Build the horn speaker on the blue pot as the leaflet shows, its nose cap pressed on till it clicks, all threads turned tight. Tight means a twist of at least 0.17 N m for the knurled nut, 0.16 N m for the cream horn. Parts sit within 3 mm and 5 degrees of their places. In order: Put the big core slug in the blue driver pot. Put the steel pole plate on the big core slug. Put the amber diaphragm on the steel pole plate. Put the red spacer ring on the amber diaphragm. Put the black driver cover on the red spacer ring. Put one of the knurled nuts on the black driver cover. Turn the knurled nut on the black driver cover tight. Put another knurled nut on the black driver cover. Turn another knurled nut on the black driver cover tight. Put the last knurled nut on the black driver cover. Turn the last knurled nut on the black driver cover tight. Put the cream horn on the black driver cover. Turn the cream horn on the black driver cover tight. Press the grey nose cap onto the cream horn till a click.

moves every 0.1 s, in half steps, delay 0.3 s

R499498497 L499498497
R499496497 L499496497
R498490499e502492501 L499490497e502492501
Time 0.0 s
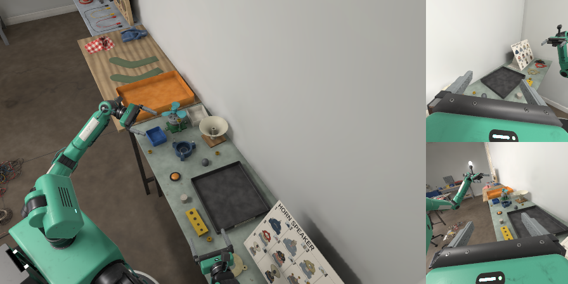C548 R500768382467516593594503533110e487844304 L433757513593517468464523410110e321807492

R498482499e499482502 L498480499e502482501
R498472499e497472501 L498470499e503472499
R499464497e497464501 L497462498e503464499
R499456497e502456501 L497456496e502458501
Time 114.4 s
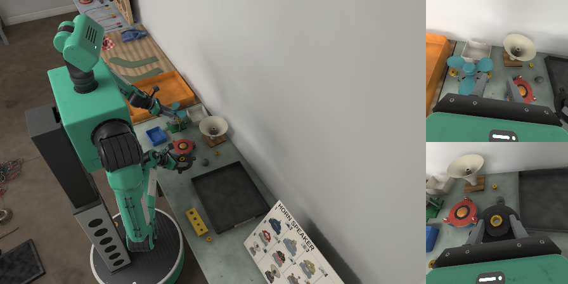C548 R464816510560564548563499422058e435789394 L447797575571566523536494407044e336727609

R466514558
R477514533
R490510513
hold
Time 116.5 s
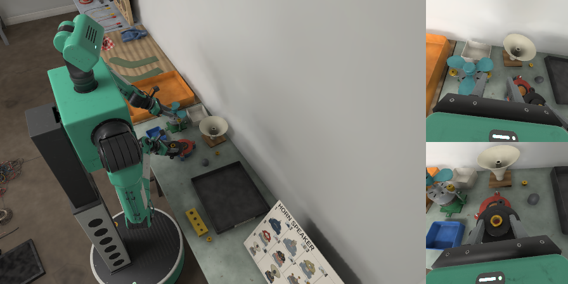C548 R453821532557564551567499426058e429791412 L447797575571566523536494407044e336727609

R542510544
R527514528
R511514512
R502512500
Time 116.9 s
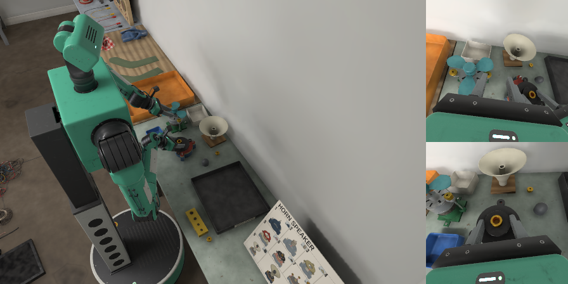C548 R463823543556564552569499427058e436790421 L447797575571566523536494407044e336727609

R499512496
R498510498
R500506498
hold
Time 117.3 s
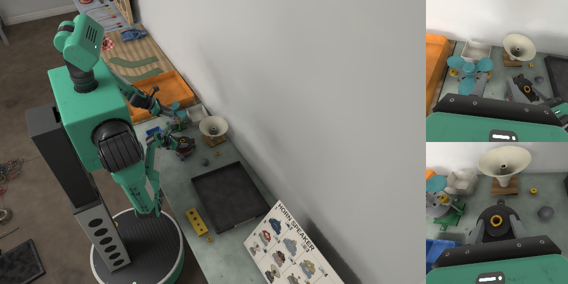C548 R464826544556564552569499427058e437790423 L447797575571566523536494407044e336727609

hold
hold
hold
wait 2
R498508498
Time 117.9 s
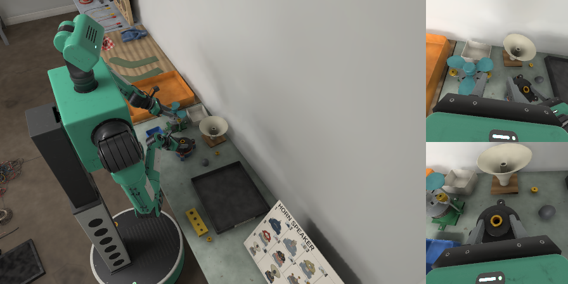C548 R464827544556564552569499427058e437790423 L447797575571566523536494407044e336727609

R498516498
hold
R498502498502498500510
R499502496502498500508
R499500496500500500500
hold
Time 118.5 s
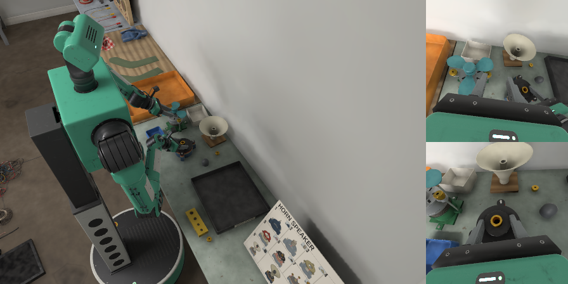C548 R464829544556564552569499427059e437790423 L447797575571566523536494407044e336727609

L499498496
R500498498 L490498487494496503500
L481498475487490504500
L472500466479482507500
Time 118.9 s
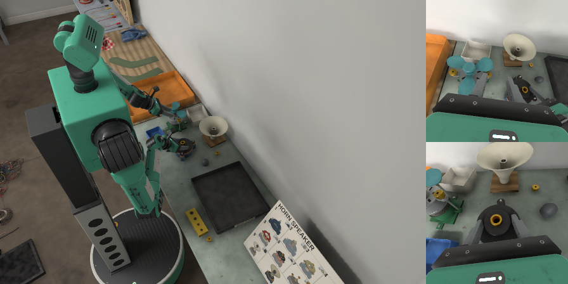C548 R464829544556564552569499427066e437790423 L447797575571566523536494407044e336727609

R498496498 L465506457472476510500
R495478493 L460516452464466515500
R494458487 L458526452457458518497
R505446466 L456534450453448522500
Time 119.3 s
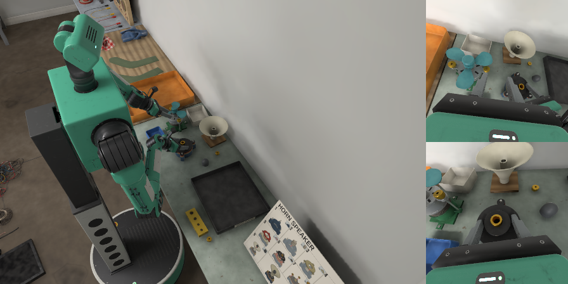C548 R464829544556564552569499427066e437790423 L443797570566572522545485412044e335729609

R522442444 L454540449452440526500
R536450424 L454544449456434528500
R546460415e524496425 L454548451460430531500
R550470412 L456550452463430531500
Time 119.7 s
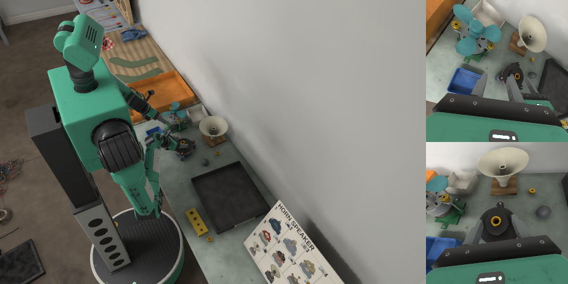C548 R464821540556564552569499428066e438790417 L434804560549586516573469439044e336736605

R550474410 L457550456469430532500
R550478410 L461552458476436531500
R550484410 L465552463482444528500
R548490414 L468550465489454523500
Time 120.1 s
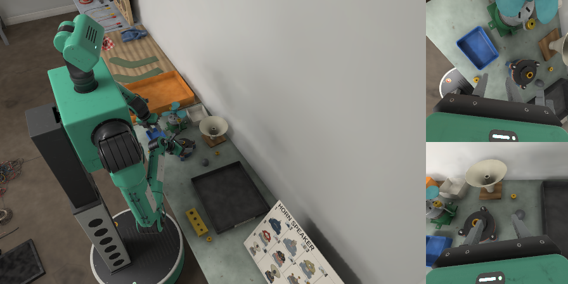C548 R474813523556564553569499428066e444789400 L425814550523597507597477491041e337748598

R543496419e523472420 L474548470494466517500
R532500440 L479542475497482510500
R519502462 L482534481
R508502483 L489520488
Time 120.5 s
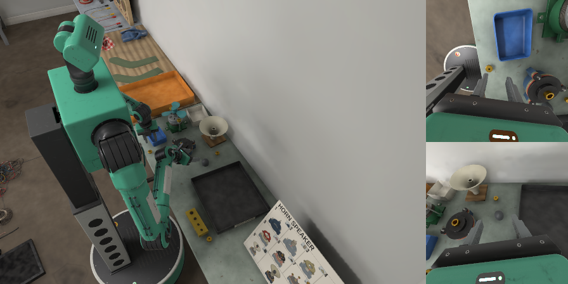C548 R484810505556564553569499428066e451783382 L418825543503600501595497531041e338758590

R503500494
hold
hold
hold
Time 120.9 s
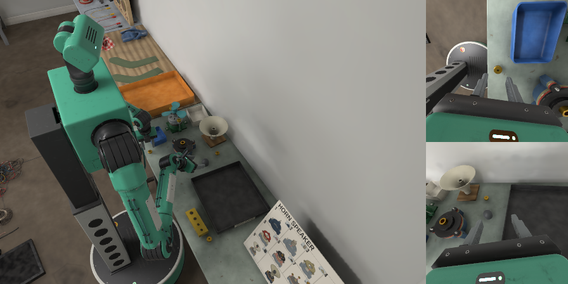C548 R488810498556564553569499428066e453781377 L415831540500600500594500535041e337760587

hold
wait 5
R498498500 L497516504500498500500
L497532506
L497542508
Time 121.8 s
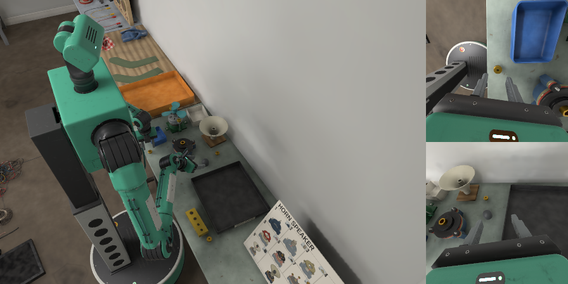C548 R488810498556564552569499427066e453781377 L415831540500600500594500535041e337760587

R498500498 L499544506502500500500
L498538502
L498526498
L498512498
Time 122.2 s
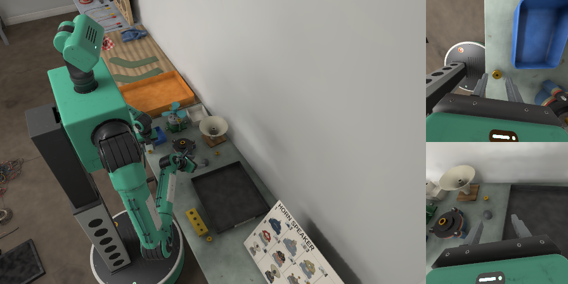C548 R488810498556564552569499427066e453781377 L415839542500600500593500536041e337761586

hold
hold
L498500500500500500460
hold
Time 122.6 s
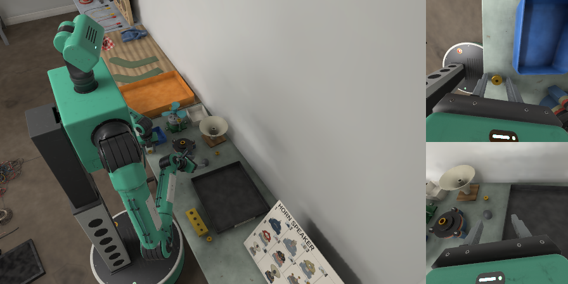C548 R488810498556564552569499428066e453781377 L415843542500600500593500536041e337762585

hold
L500498498
hold
hold
L498498498
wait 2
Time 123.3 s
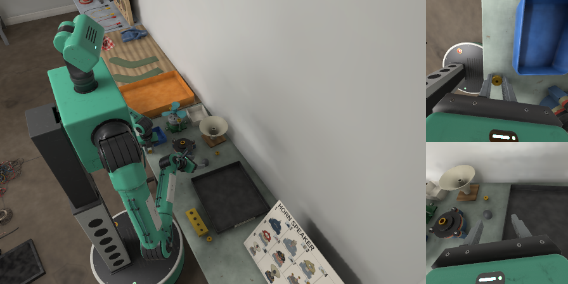C548 R488810498556564552569499427066e453781377 L415843542500600500593500536023e337762585

L498474498500498500500e494496501
L498454498500494500500
L498452498500478500500
L498462498500462500500
L498468498500446500500
L501468496500432500500
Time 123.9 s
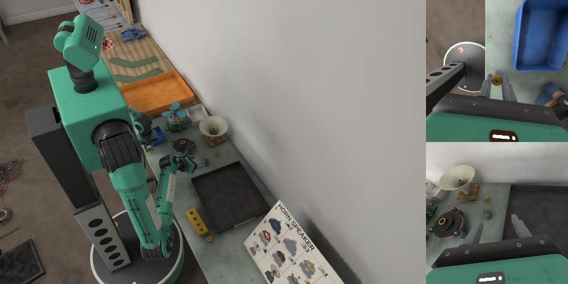C548 R488810498556564552569499427066e453781377 L415836541500600500591500542023e336761585

L508470499500422500500
L514472502500414500500
L520478505500410500500
L522482505502410500500e493542428
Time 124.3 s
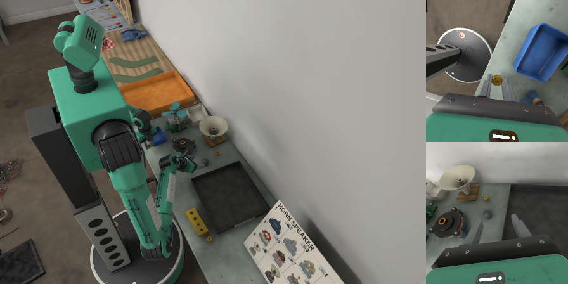C548 R488810498556564552569499427066e453781377 L416829542500600500556500583023e332763580

L524486505502410500500
L524486505500408500500
L523488507500410500500
L523490507500412500500
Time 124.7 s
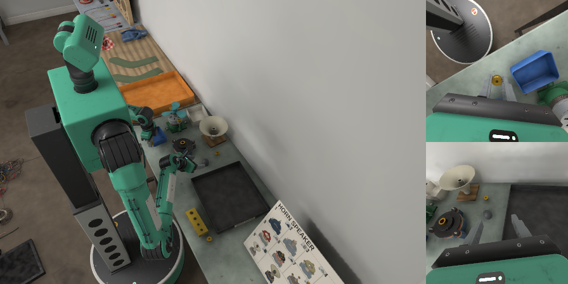C548 R488810498556564552569499427066e453781377 L420826543500600500502500600023e330771566

L524490505502410500500
L522490505502408500500
L523492507502410500500
L523492507500410500500
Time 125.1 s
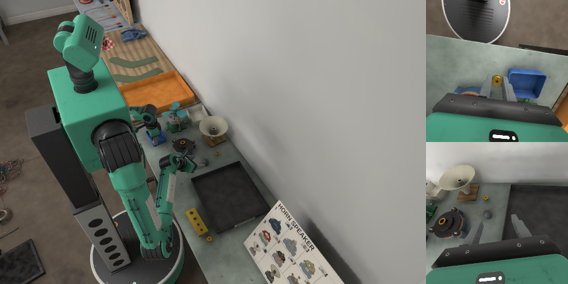C548 R488810498556564552569499427066e453781377 L425824544500600499441500581023e333779549

L525492507500410500500
L523492507500412500500
L525494507502410500500
L527496508502410500500
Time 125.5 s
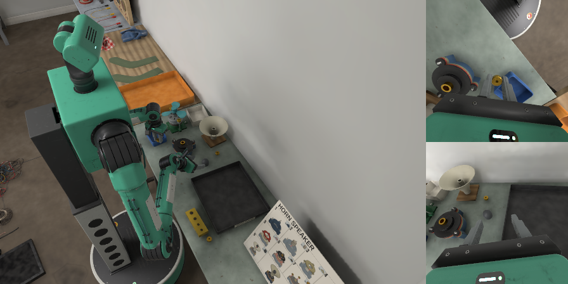C548 R488810498556564552569499427066e453781377 L430823546500600499404500528023e341786529

L529496508502412500500e565508422
L529496510500412500500e568502428
L529498510500420500500e567498436
L529498510500428500500e558498461
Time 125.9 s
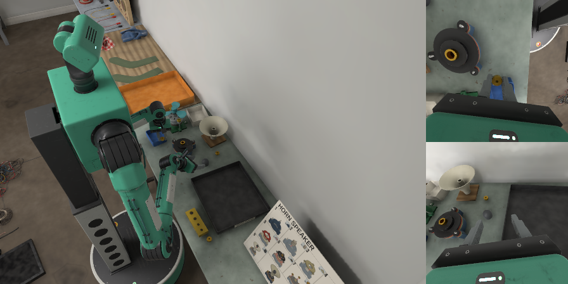C548 R488810498556564553569499427066e453781377 L436822548500600499407500464023e354788511

L527498510502440500500e538502491
L525498511502454500500e527506512
L531498512500474498500e524508530
L537498513500490498500e528508534
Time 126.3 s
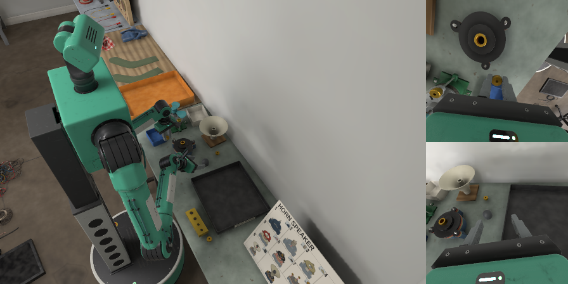C548 R488810498556564553569499427066e453781377 L443822550500600499437499422023e366788503

L525498509
hold
L500498500
L498498500
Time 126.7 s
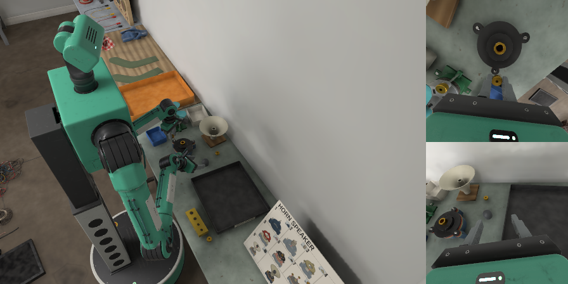C548 R488810498556564552569499427066e453781377 L449822552500600500447500415023e371789508

L498498500500500500500
hold
hold
L500516500
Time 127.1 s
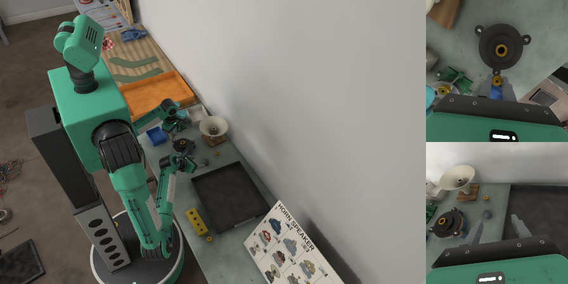C548 R488810498556564553569499427066e453781377 L449822552500600500447500415023e371789508

L502530500
L500530500
L498520502
L498516502
L498512500
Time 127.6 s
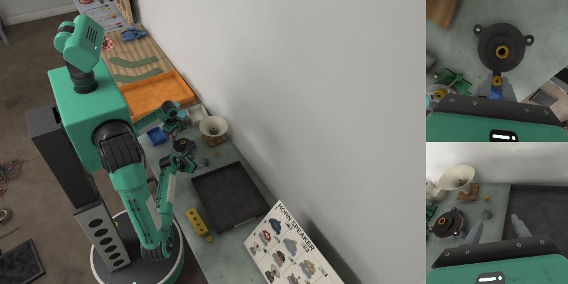C548 R488810498556564553569499427066e453781377 L450826552500600500447500415023e370789507

R498498500
hold
hold
hold
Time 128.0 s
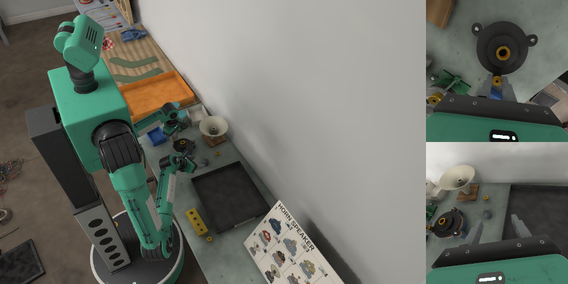C548 R488810498556564553569499427066e453781377 L450828552500600500447500415023e370789507

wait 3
L498504500500546500500e478504545
L498504500500592500500
L498504500500616500500
L498504500500618500500e460498616
L498504500500618500500
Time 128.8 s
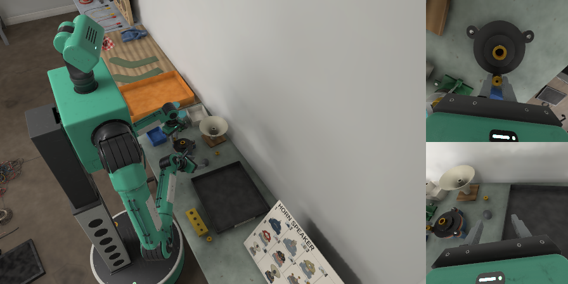C548 R488810498556564553569499428066e453781377 L450828552500600500424500435023e366790515

L498504500500620500500
L498504500500618500500
L498504500500618500500
L498504500500618500500
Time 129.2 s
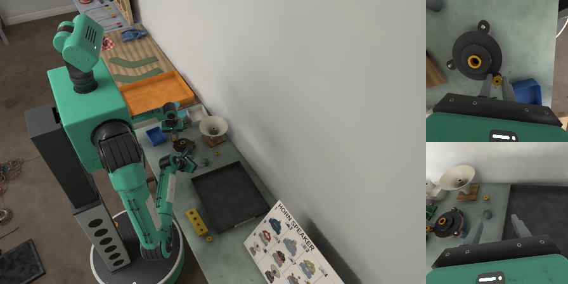C548 R488810498556564553569499428066e453781377 L449828552500600499401500512023e359789538

L498504500500618500500
L498504500500618500500
L498504500500618500500
L498502500500618500500
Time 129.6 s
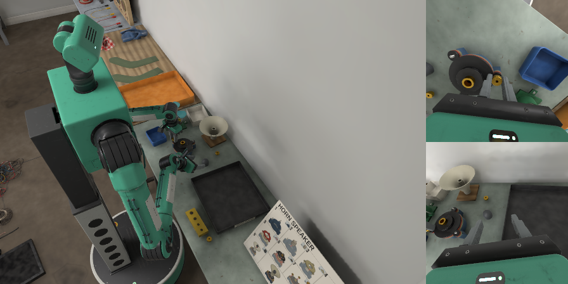C548 R488810498556564553569499428066e453781377 L449828553499600499443500582023e358783560

L498502500500618500500
L498502500500618500500
L498502500500618500500
L498502500500618500500
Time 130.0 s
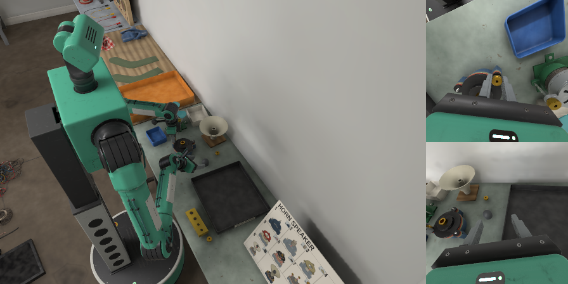C548 R488810498556564553569499427066e453781377 L449829553499600500523500597023e360774577

L500502500500620500500
L500502500500618500500
L500502498500618498500
L500502498500618498500
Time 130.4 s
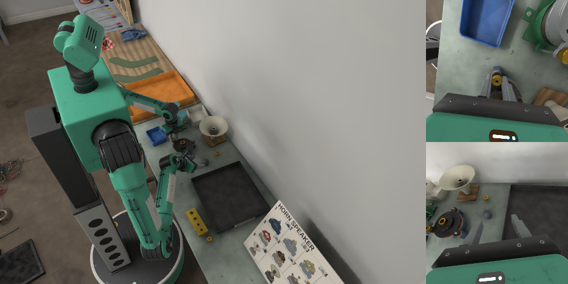C548 R488810498556564552569499427066e453781377 L449829553499600500588500548023e365765589

L500502498500618500500
L498502498500618500500
L498502498500618500500
L498502498500620500500
